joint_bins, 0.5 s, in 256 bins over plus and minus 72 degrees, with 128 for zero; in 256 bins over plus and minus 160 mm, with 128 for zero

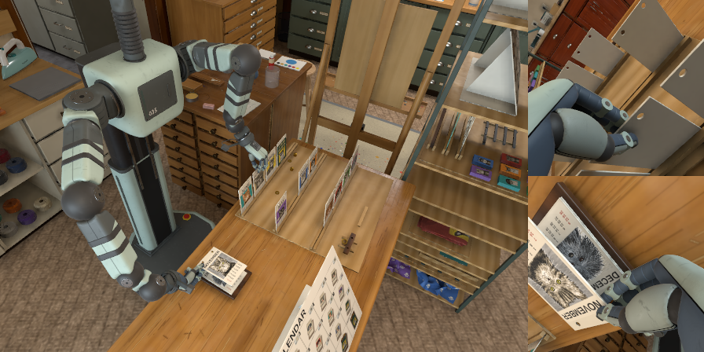R joints 82 43 26 65 -22 -48 62, 474 -242 73, -2 99 -11, 4 -11 -99, 0, tips 13 36 104, 20 46 105, 5 45 105, -8 28 54. L joints 114 -8 8 134 28 60 34, 400 189 130, 10 0 -99, -99 -9 -10, 0, tips 13 -32 105, 20 -44 106, 5 -45 105, -9 -34 55. Torso joints 822. Base. Camera 915 -620 1048, -37 61 -71, 83 55 4

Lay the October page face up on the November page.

122 127 131 122 127 127 128 0 128 128 128 128 128 128 128 128 128 128 128 128 128 128 128 128 128 128 128 0 130 118 122 127 134 125 127 132 125 128 128 126 128 128 128 128
